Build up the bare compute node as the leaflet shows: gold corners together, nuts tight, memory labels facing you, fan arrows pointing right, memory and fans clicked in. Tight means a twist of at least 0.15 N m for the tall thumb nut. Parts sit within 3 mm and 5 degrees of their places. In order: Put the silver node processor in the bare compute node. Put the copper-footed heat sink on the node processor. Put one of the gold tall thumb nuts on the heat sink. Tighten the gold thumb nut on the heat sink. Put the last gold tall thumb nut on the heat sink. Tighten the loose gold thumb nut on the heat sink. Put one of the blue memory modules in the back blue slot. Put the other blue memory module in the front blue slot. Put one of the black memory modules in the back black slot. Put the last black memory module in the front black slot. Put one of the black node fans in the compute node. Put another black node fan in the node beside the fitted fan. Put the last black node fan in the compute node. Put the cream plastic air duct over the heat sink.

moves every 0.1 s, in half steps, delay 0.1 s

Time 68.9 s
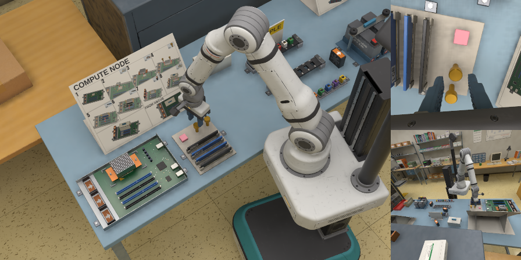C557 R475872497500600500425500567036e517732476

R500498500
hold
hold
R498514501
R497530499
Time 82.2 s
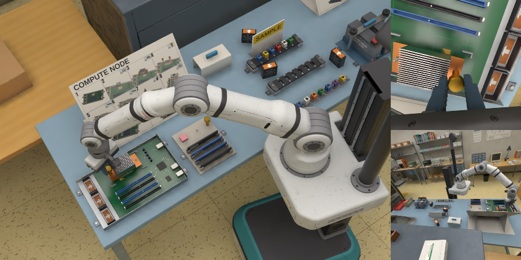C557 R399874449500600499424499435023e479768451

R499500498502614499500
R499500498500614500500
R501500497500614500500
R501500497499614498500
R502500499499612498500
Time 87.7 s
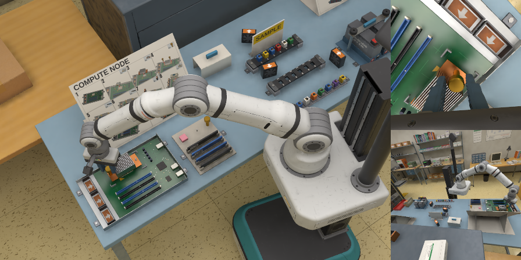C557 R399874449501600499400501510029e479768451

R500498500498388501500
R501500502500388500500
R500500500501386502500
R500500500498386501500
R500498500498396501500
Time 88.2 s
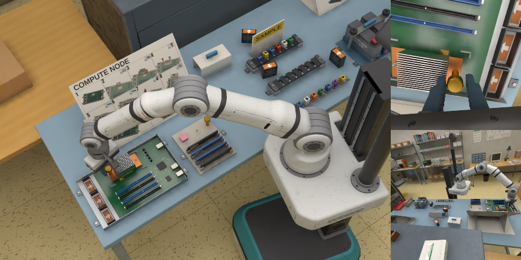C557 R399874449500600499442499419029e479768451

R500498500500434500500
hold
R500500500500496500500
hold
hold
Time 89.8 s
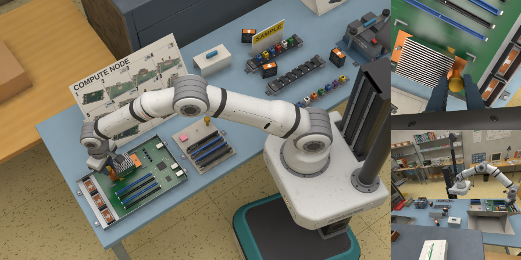C557 R399874449500600499447499415023e479768451

R499498498500614500500
R499498498502614499500
R499498498502614499500
R501498497502614499500
R501498497500614500500
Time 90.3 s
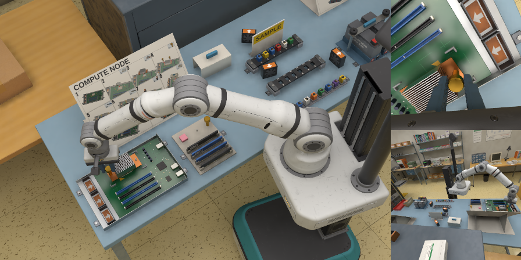C557 R399874449500600499401500513023e479768451

R502498499500614500500
R502498499499612498500
R502498499499612498500
R502498499499614498500
R501498497499614498500
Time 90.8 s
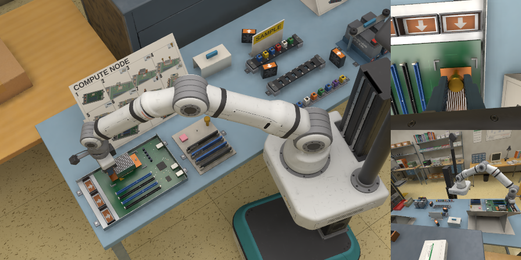C557 R399874449500600499461501592023e479768451

R501498497499612498500
R502498496499612498500
R502498496499614498500
R502498496499614498500
R502498496499612498500
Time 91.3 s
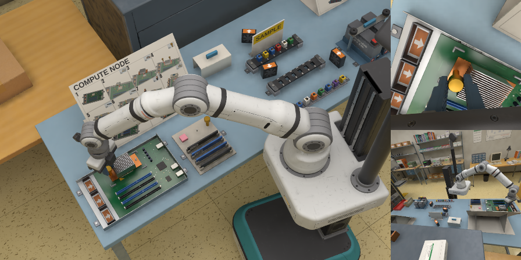C557 R399874450500600499561501579023e479768451

R502498496501612497500
R502498496501612497500
R502498496500612500500
R500498496500614500500
R500498496500614500500
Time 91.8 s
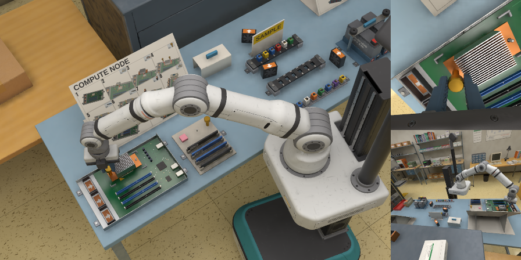C557 R399874450500600499599500488023e479768451

R500498496500612500500
R500498496500612500500
R500498496500612500500
R500498496500606500500
R500498496500568500500
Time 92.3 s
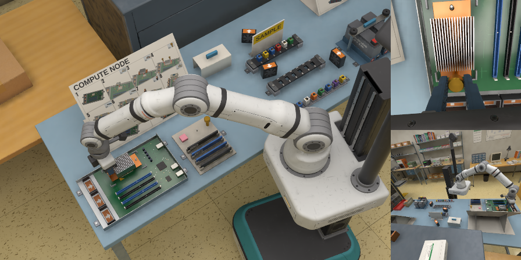C557 R399874450500600499540499408023e479768451

hold
hold
hold
R500498496499500498510
R500498496500500500506
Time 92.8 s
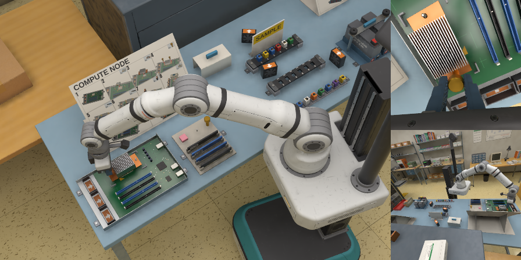C557 R399874449500600499520499402023e479768451

R499500498500498500500
R501500502
R501500502500474500500
R500500500500430500500
R500500500500400500500
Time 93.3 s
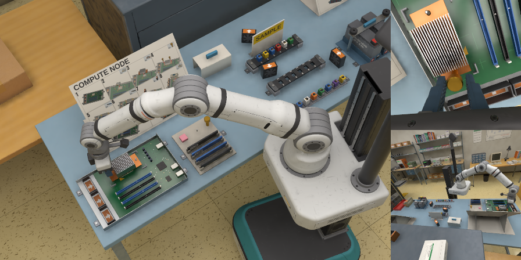C557 R399874449500600499534499406029e479768451

R501500502498390501500
R500498500498388501500
R500498500500386500500
R500500500500386500500
R500500500500388500500
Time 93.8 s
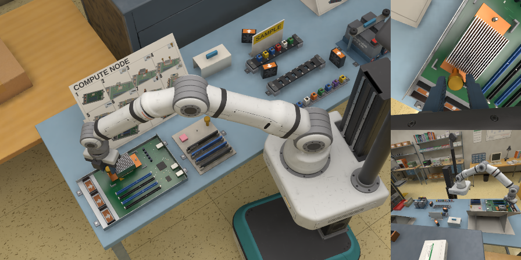C557 R399874449500600499598500481029e479768451

R501500502498388501500
R502498499498388501500
R500498500500388500500
R500500500500386500500
R500500500500386500500
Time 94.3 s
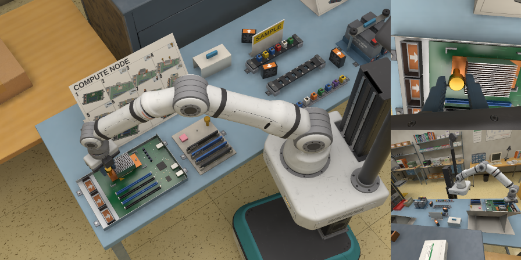C557 R399874449500600499566501575029e479768451

R501500502500388500500
R500498500500388500500
R500500500500388500500
R500500500498388501500
R502500499498388501500
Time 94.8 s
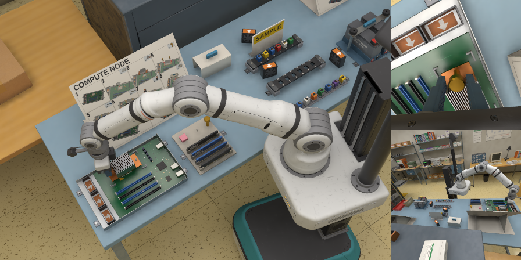C557 R399874449500600499468501595029e479768451

R501498502500388500500
R500500500500386500500
R500500500500386500500
R500500500498388501500
R500498500498388501500
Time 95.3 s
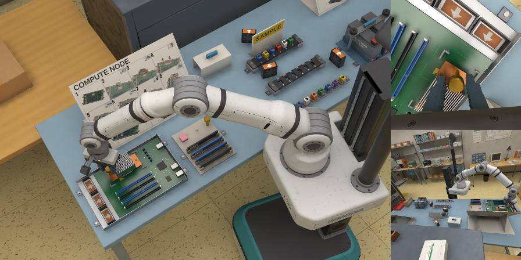C557 R399874449501600498400501510029e479768451

R500500500498388501500
R500500500501388502500
R500500500501388502500
R502498499498388501500
R503498501498388501500
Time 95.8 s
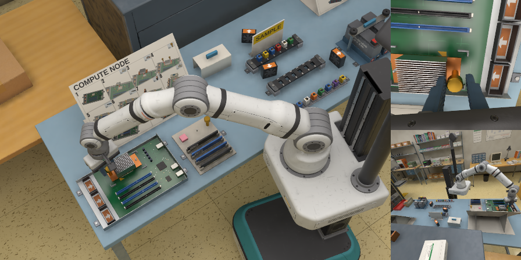C557 R399874449500600499433499426029e479768451

R501500502500412500500
R500500500500456500500
hold
hold
hold
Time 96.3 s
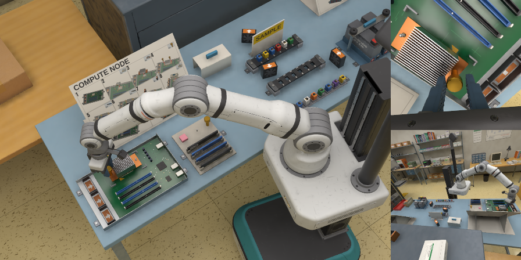C557 R399874449500600499478499403029e479768451

R500498500500500500488
hold
hold
hold
R501500497500526500500
R501500497500570500493
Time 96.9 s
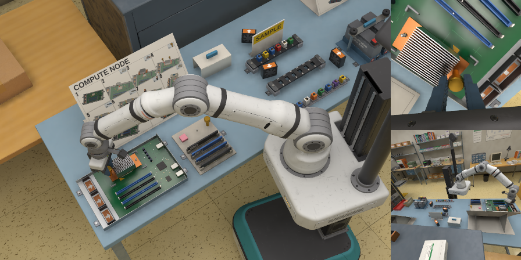C557 R399874449500600499476499403023e479768451

R501500497500600500504
R501500497500612500500
R501500497502614499500
R501500497502614499500
R501500497502614499500
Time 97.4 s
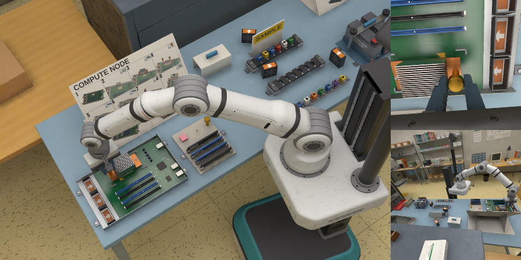C557 R399874449500600499412499452023e479768451

R501500497499614498500
R501500497499614498500
R501500497499614498500
R501500497499614498500
R501500497499614498500
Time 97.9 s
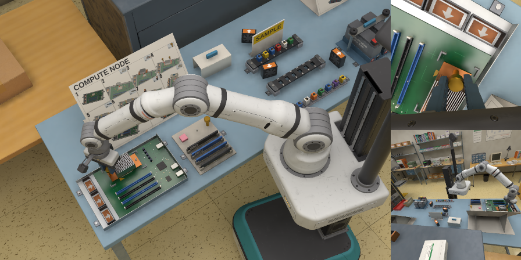C557 R399874449500600499414500552023e479768451

R501500497499614498500
R501500497499614498500
R501500497499614498500
R501500497499614498500
R501500497499614498500
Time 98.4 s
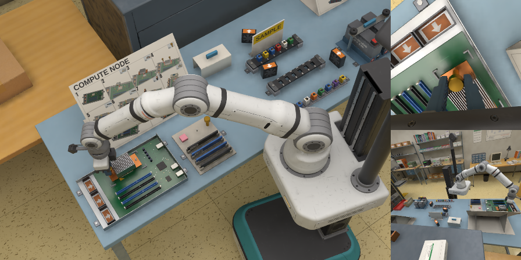C557 R399874449500600499502501600023e479768451

R501500497499614498500
R501500497499614498500
R501500497499614498500
R501500497500614500500
R501500497500614500500
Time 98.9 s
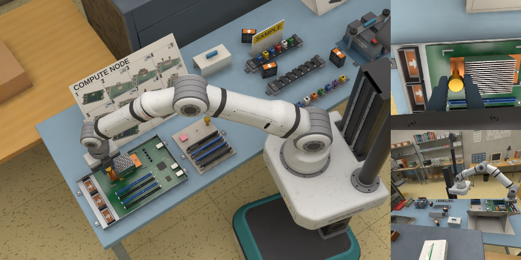C557 R399874450500600499587501549023e479768451

R501500497501614497500
R501500497501616497500
R501500497500614500500
R500500496500614500500
R500500496500614500500
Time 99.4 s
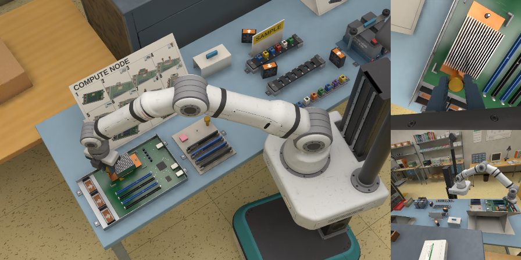C557 R399874450500600499580499440023e479768451

R501500497500614500500
R501500497500590500500
R501500497500546500500
hold
hold
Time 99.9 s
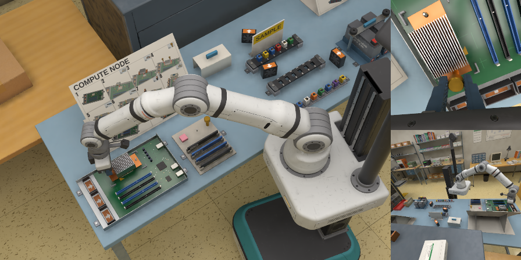C557 R399874449500600499521499402023e479768451

R501500497500500500510
R501500497500500500506
hold
hold
R500498500500492500500
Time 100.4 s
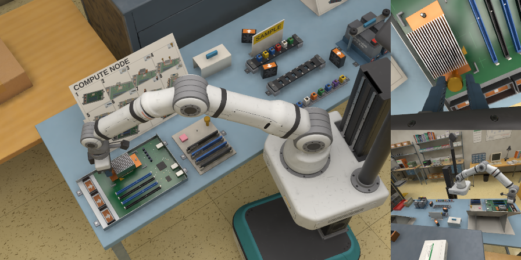C557 R399874449500600499521499402029e479768451

R500498500500458500500
R500500500500420500500
R500500500500400500500
R500500500500398500500
R500500500500398500500
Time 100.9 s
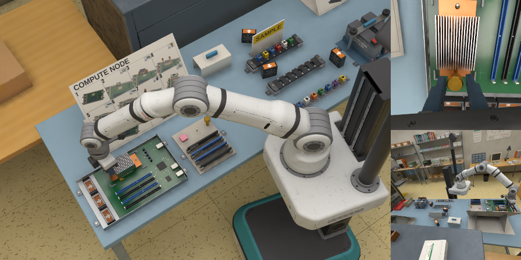C557 R399874449500600499578499437029e479768451

R500500500498396501500
R500498500498396501500
R501498502500398500500
R503500501500398500500
R500500500500398500500
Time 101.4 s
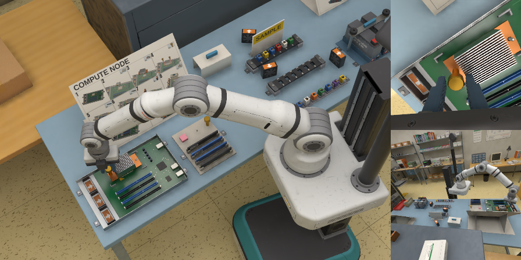C557 R399874449500600499598500518029e479768451

R500500500500396500500
R500500500500396500500
R500500500498398501500
R500498500498398501500
R501498502500396500500
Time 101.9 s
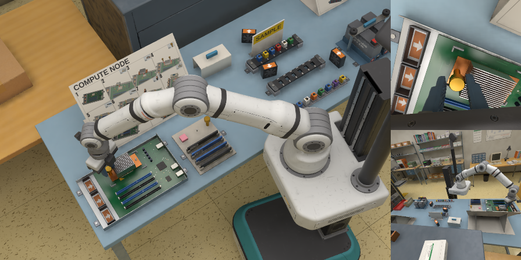C557 R399874449500600498533502594029e479768451

R502500499500404500488
R500500500500440500500
R500500500500478500500
hold
hold
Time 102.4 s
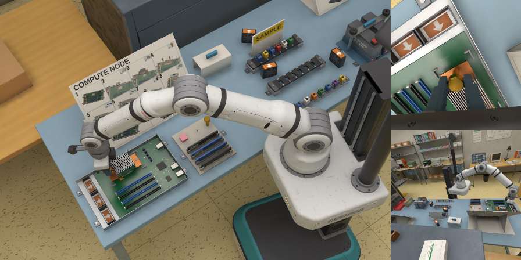C557 R399874449500600499487501599023e479768451

hold
R501498497500508500493
R501500497500544500504
R501500497500584500500
R501500497500604500500
R501500497502610499500
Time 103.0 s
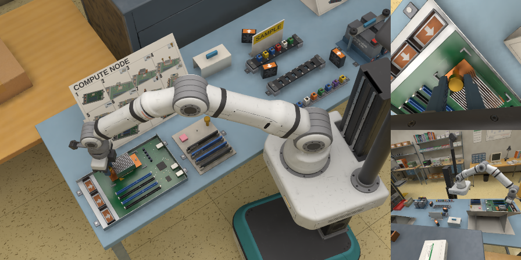C557 R399874449500600498518502598023e479768451

R501500497502610499500
R501500497499608498500
R501498497499608498500
R501498497500610500500
R501498497500610500500
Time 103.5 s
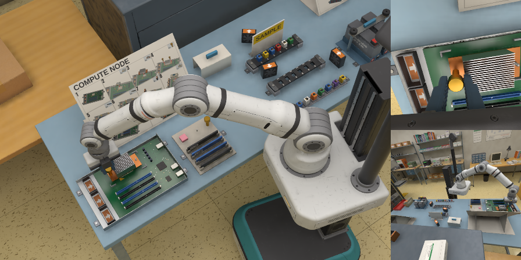C557 R399874449500600499595500530023e479768451

R501500497502610499500
R501500497502610499500
R501498497500610500500
R501500497500610500500
R501500497500606500500
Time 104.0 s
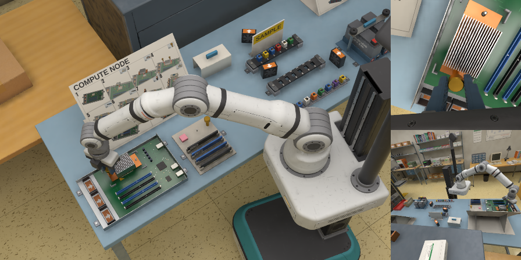C557 R399874449500600499577499437023e479768451

R501500497499588498500
R503500498499566498500
R504500500500546500500
R503500498500530500500
R503500498499516498500
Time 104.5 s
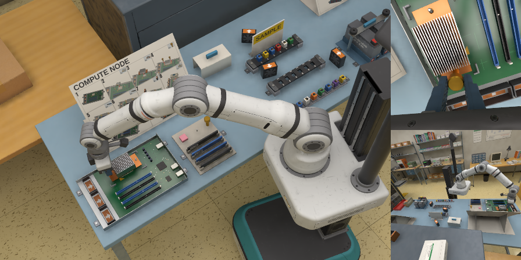C557 R398874449500600499528499404024e479768451

R503500498499508498500
hold
hold
R503500498500502500510
R503500498500502500506
hold
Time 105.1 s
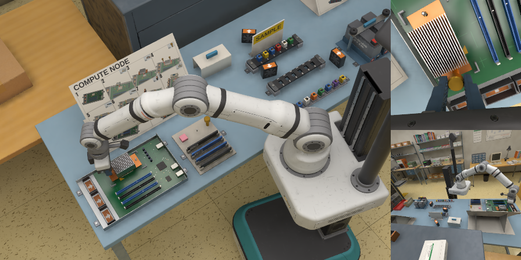C557 R398874449500600499521499402023e479768451

hold
R500498500
hold
R500488500
R503470501
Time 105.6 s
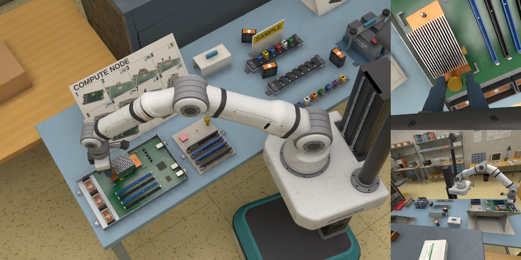C557 R399874449500600499521499402029e479767451

R513456509500488500507
R532456520500472500500
R555470534499452498500
R575486548499432498500
R590498557499420498500
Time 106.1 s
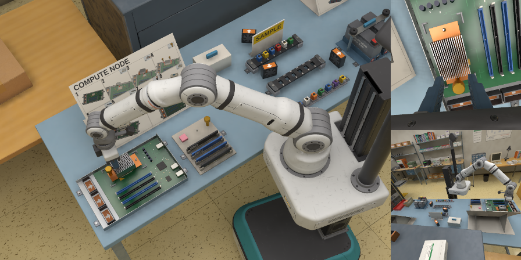C557 R409865456500600499552499415036e487755454

R598502562500412500500
R600502562502410499500
R600502562502410499500
R598502562499410498500
R599502563499408498500
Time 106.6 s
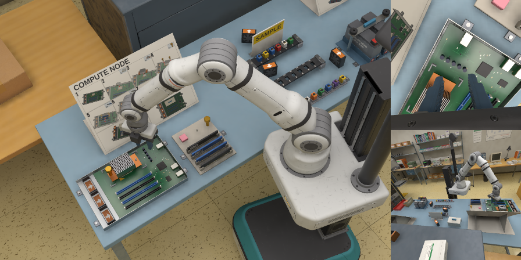C557 R436866473500600500598500480036e501741462

R600502562502408499500
R599502561502410499500
R599502561499410498500
R599502563499410498500
R598502562499410498500
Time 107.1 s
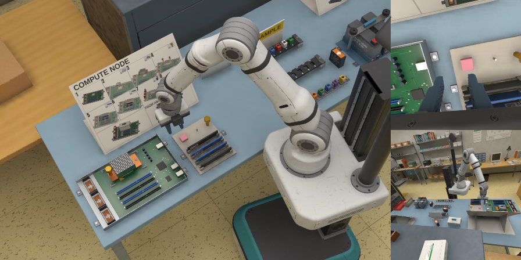C557 R462867490500600500580500559036e514733471

R595502558502412499500
R586504555502420499500
R574506546499432498500
R552514534499450498500
R529522520502470499500
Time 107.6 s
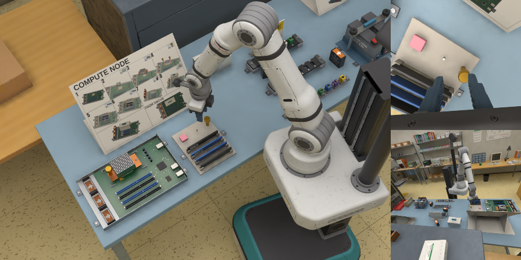C557 R483868503499600499526501596036e524729478

R513522509502486499500
hold
R501502502
hold
hold
R500514500
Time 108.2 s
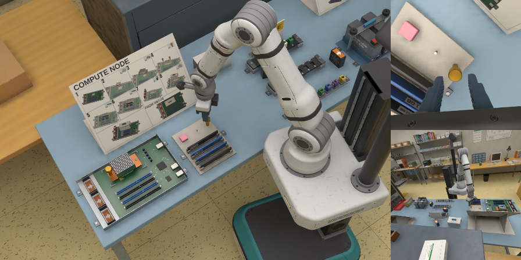C557 R485871504500600500520500598036e522730480

R501530497
R501536497
R500532500
R500518500
R500506500
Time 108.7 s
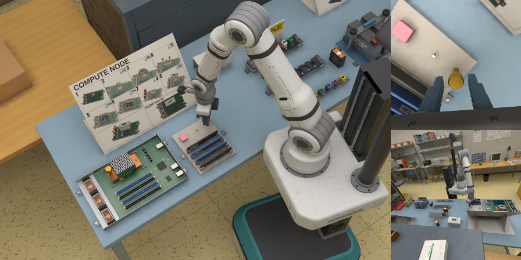C557 R485879504500600500521500598036e517735483

hold
R500500500500500500481
hold
hold
hold
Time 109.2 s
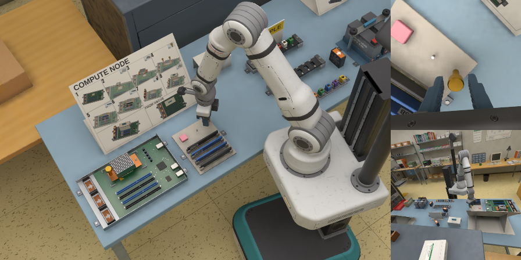C557 R485879504500600500521500598036e517735483

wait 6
R500500500500500500493
R500500500500500500504
hold
hold
hold
hold
R502478499
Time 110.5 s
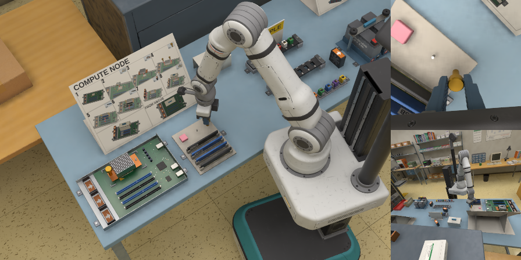C557 R485879504500600500521500598023e517735483

R499454498500496500500
R487444491500480500500
R471448483500460500500
R449464471500436500500
R436480462500416500500
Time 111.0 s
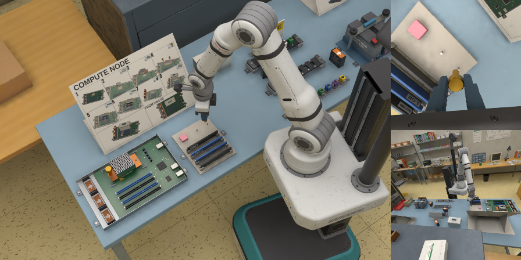C557 R482869502500600500506500600023e523729478

R429490457499406498500
R429492457499406498500
R429492457498406501500
R427490456498404501500
R427490456500404500500
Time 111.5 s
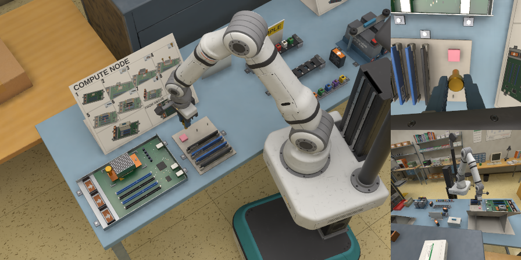C557 R462865489500600500424500564023e514732470

R427492456500404500500
R429492457498404501500
R429490457498404501500
R429490457498404501500
R429492457498404501500
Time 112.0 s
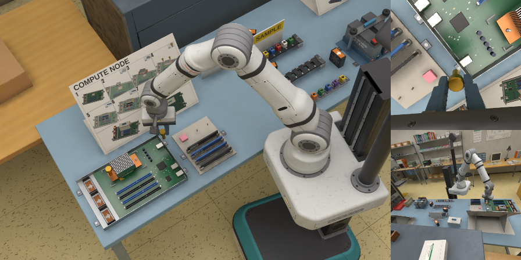C557 R442862478500600500402500480023e505737464

R431492458498408501500
R435492460500414500500
R448494469500430500500
R462498477498450501500
R477500486498468501500
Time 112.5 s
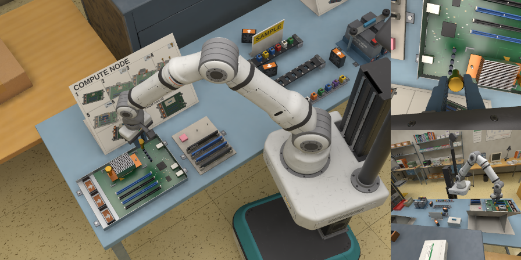C557 R426861468500600500442500418023e497744459

R487502491501480502500
R484510489501478502500
R480522487498472501500
R482536490499478498500
R491540496500490500500
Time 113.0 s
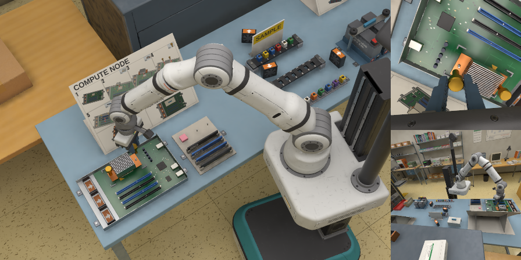C557 R421864464500600499464499407023e493748458

R499528498
hold
hold
hold
R502506499
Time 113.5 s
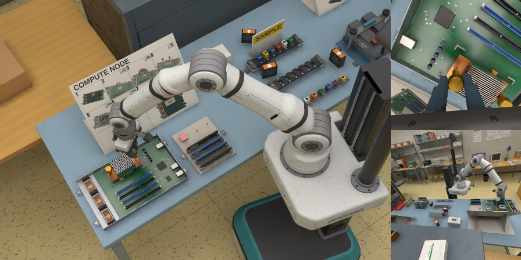C557 R420869464500600499466499406023e491750458

R502512499
R502514499
R500512500
R500512500
R500512500
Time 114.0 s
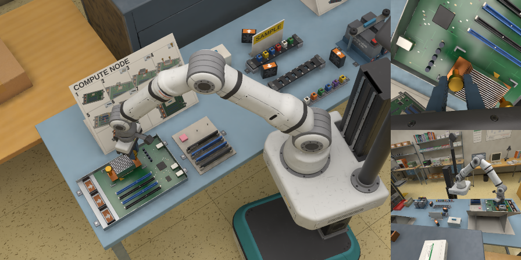C557 R420872464500600499466499406023e490751458

R500508500
hold
hold
R502502499500544500500
R502502499500592500500
R502502499500612500500
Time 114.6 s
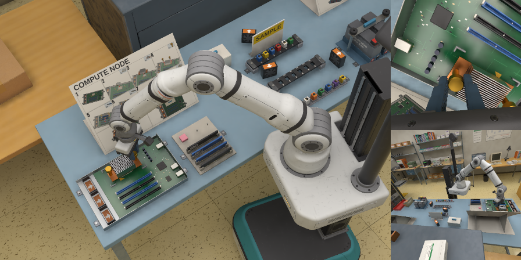C557 R420873464500600499455499411023e490752458

R502502499500612500500
R502502499500612500500
R502502499500612500500
R502502499500612500500
R502502499500612500500
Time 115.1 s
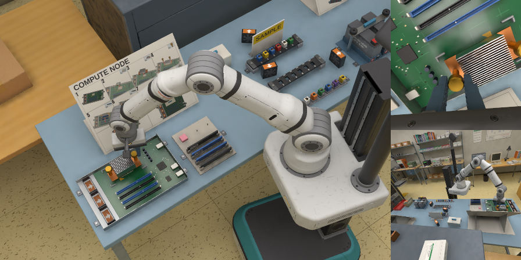C557 R420873464500600499400500493023e490752458

R502502499500612500500
R502502499500612500500
R502502499500614500500
R502502499500614500500
R502502499500612500500
